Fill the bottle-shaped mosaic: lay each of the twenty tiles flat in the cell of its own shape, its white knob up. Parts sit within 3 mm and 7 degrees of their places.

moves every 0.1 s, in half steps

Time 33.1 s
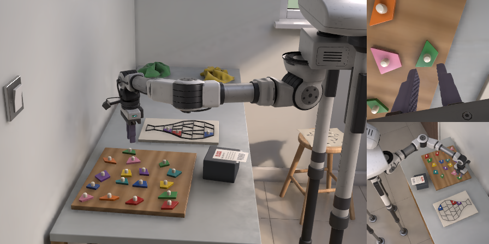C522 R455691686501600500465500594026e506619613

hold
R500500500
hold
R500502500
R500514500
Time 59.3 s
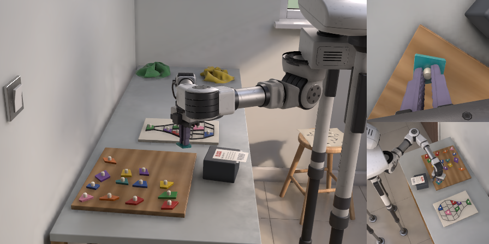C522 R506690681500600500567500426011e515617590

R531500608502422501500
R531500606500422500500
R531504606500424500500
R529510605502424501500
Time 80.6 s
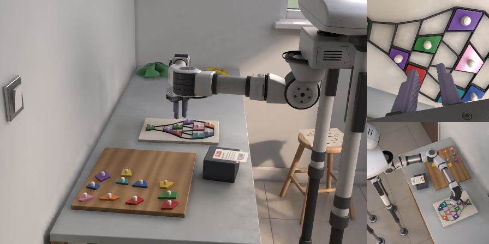C522 R499690740500600500585500552026e505622650

R447498384
R447500384
R447500384
R447500384
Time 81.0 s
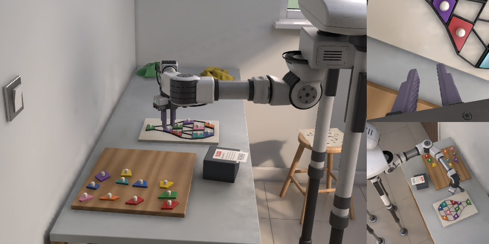C522 R488690714500600500585500552026e504621626

R446500386
R446500386e519506407
R447500384e524506413
R447500384
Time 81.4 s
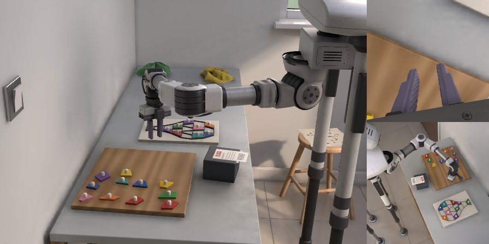C522 R476690689500600500585500552026e508621605

R447500384
R447502384
R447502384
R448502387
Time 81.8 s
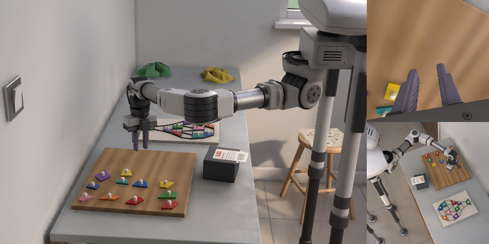C522 R465690663501600500585500552026e515620590

R454502401
R462502419
R475502445
R486502468
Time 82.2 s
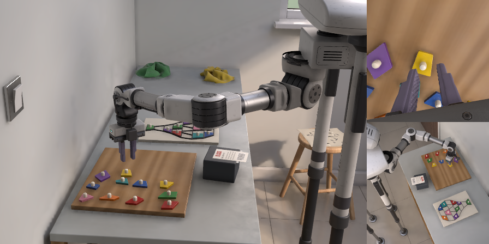C522 R456691645501600500585499552026e520620583

R493502485
R498500495
hold
hold
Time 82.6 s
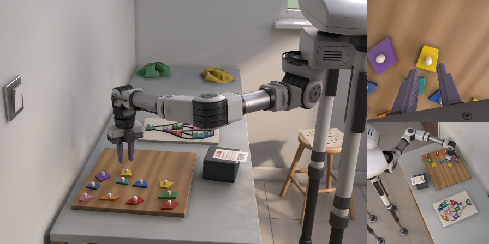C522 R455691643500600500585500552026e520620582

R501514503
R502530501
R500536500
R500532500
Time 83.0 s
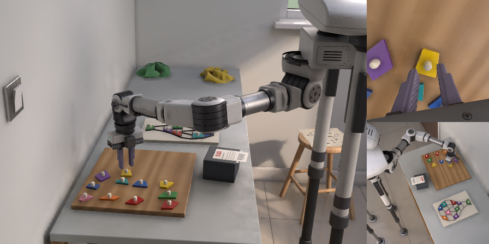C522 R456697643501600500585500552026e520623582

R499526502
R500522500
R500516500
R500510500500500500480
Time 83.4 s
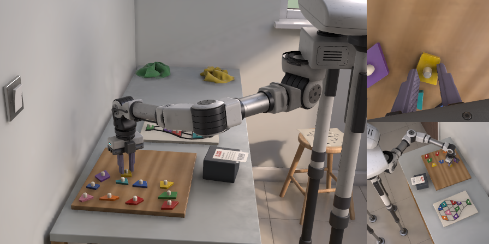C522 R456701643501600500585500552026e520625583

hold
hold
hold
hold
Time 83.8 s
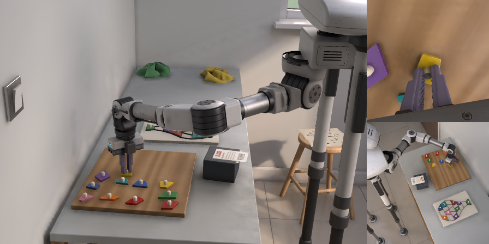C522 R456701643501600500585500552011e520626583

hold
hold
R500490500
R500478500
R501468503500498500500
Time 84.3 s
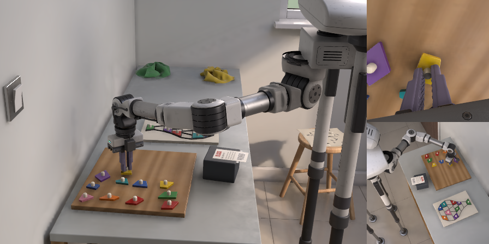C522 R456698643500600500585500552011e520624583

R507466509500496500500
R520468528500488500500
R534472550500478500500
R549478572500468500500
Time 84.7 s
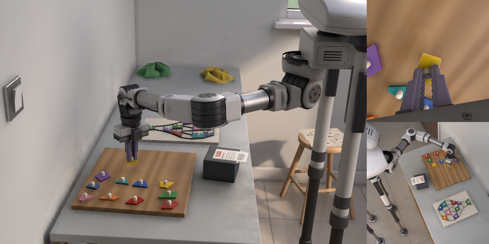C522 R461692651500600500578500562011e519621583

R560486589500460500500e482500528
R569492600500454500500e476504538
R574496606501450498500
R575498608501450498500
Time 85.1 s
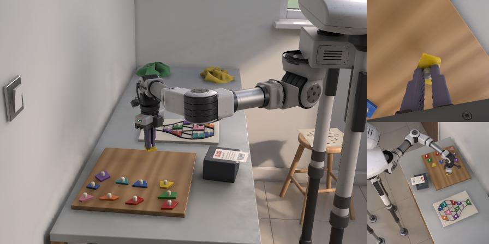C522 R476690674500600499552500585011e514620591

R575500608500450500500
R575500608500450500500
R575500608502450501500
R575500608502450501500
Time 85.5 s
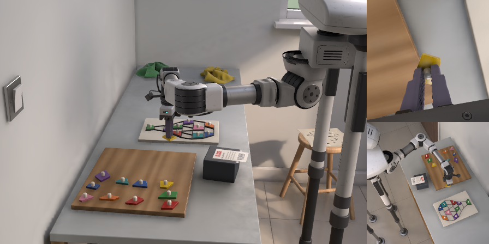C522 R493690697500600500517500599011e508620607

R573500608500450500500
R573506608501450498500
R574510606501450498500
R571516601500452500500
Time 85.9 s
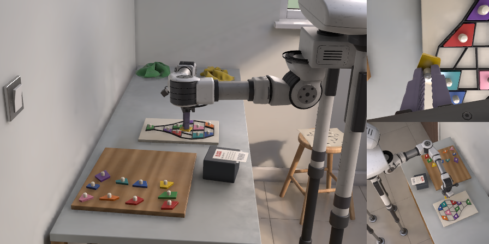C522 R509691721501600499480501598011e504622629

R567520595500456500500
R554520578502464501500
R538518555502472501500
R522512533500482500500
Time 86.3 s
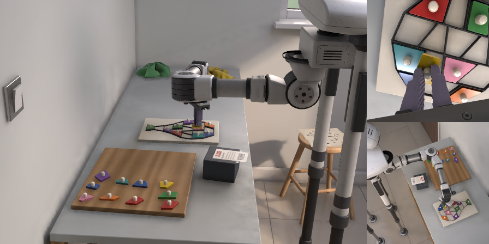C522 R519696736500600499456501590011e505625647

R511506517500492500500
hold
hold
hold
R500510500
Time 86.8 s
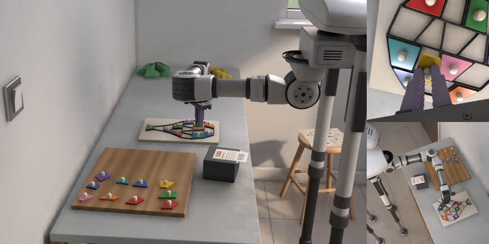C522 R520696737500600500454501589011e505625650

R500520500
R500522500
R500518500
R500514500
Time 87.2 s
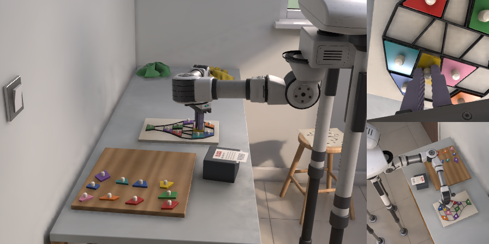C522 R520700737500600499455501589011e505627650

R500512500
R500508500
R500506500500500500510
hold
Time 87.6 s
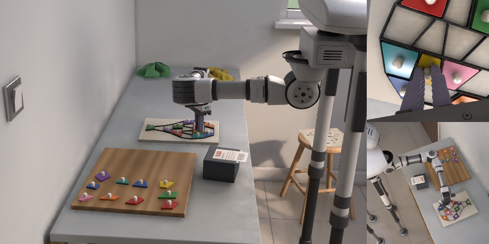C522 R520702737500600499455501589011e505629650

hold
hold
hold
hold
R500490500
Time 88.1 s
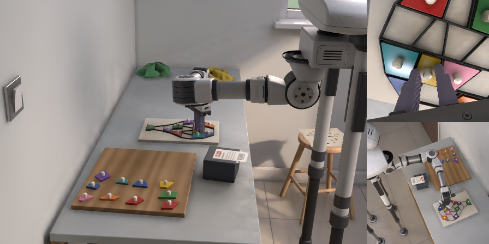C522 R520702737500600499455501589021e505629650

R500476500
R499466496500502500500
R496462488500504500500
R490464467500512500500
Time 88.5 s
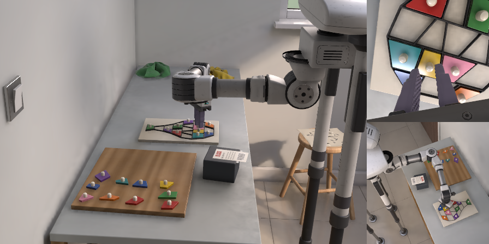C522 R519696736500600500456501590021e505625648

R485470444500520500505
R479478421500530500500e493494415
R473486402500538500500e497492398
R467492387500542500500e504490383
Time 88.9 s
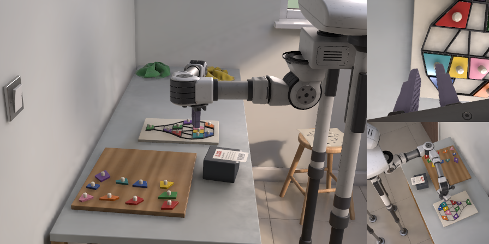C522 R515691720500600500476500597026e504622631

R466496378498544499500
R466498376498546499500
R468500379500546500500
R466500378500546500500
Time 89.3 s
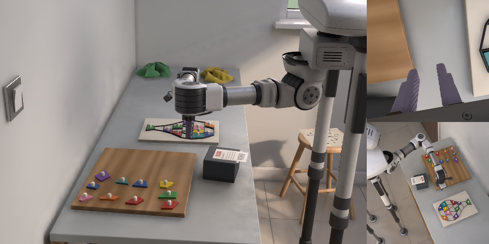C522 R508690693500600500510500599026e509620604

R466500378498546499500
R466500378498546499500
R466500378498546499500
R466502376500546500500
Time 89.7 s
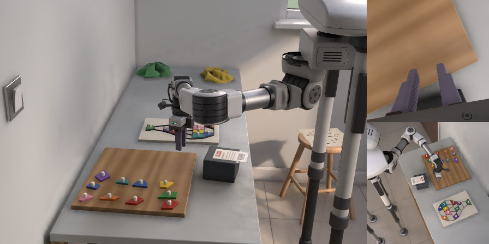C522 R500690666500600500544500590026e522617580

R466502376500546500500
R466502378498546499500e574496426
R466502383498546499500e570500439
R471502395500540500500
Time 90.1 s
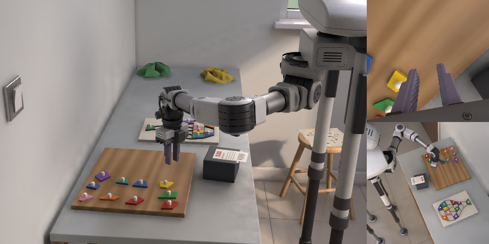C522 R493691639501600500572500570026e538616563

R475502413500534500500
R485502440498524499500
R491502465497514501500
R495500484499506502500
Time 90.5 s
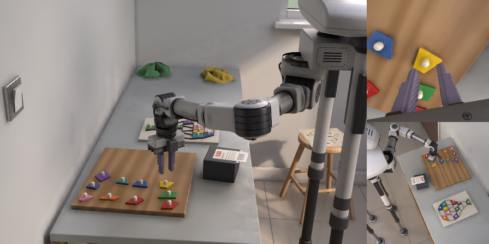C522 R490691625500600500583500555026e546615558

hold
hold
hold
R499516502
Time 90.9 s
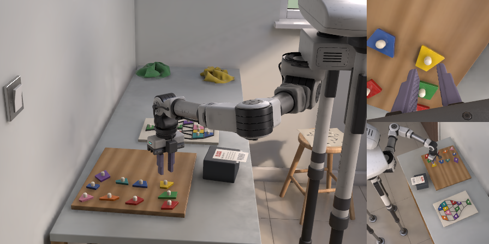C522 R490691625500600500584500555026e547615557

R499530502
R500534500
R500530500
R500528500
